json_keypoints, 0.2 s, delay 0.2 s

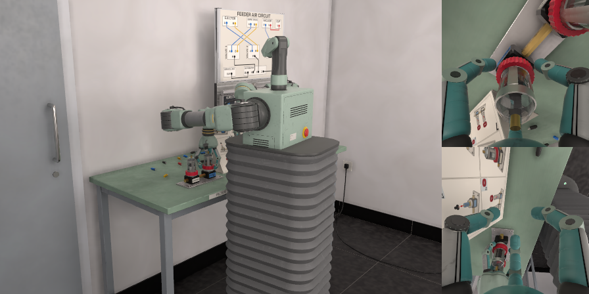R 375 -278 174, 0 0 -100, -86 50 0, 53, tips 0 -34 147, 30 17 147, -30 17 146. L 435 -75 70, 0 1 -100, 50 87 0, 64, tips 0 39 146, 34 -20 146, -35 -20 146. Base. Camera -776 1480 632, 57 -79 -23, -81 -59 0
{"right": {"points": [375.2, -278.2, 294.1, 406.7, -296.6, 174.2, 343.8, -260.0, 174.1], "thumb": [0.0, -34.3, 146.8], "index": [30.1, 17.4, 146.9], "middle": [-29.8, 16.8, 146.4]}, "left": {"points": [435.2, -75.5, 190.2, 456.1, -38.6, 70.4, 414.4, -111.2, 70.0], "thumb": [0.0, 39.5, 145.8], "index": [34.5, -20.2, 146.1], "middle": [-34.9, -19.9, 146.1]}, "base": [0.0, 0.0, 0.000]}

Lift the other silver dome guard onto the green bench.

{"right": {"points": [375.1, -278.2, 294.2, 406.8, -296.6, 174.2, 343.5, -259.9, 174.2], "thumb": [0.0, -34.4, 146.8], "index": [30.2, 17.5, 146.8], "middle": [-30.3, 16.8, 147.2]}, "left": {"points": [435.0, -75.0, 226.2, 468.3, -56.4, 106.4, 402.2, -93.2, 106.1], "thumb": [0.0, 35.3, 146.6], "index": [31.6, -18.3, 147.1], "middle": [-31.4, -17.9, 146.6]}, "base": [0.1, 0.0, 0.000]}
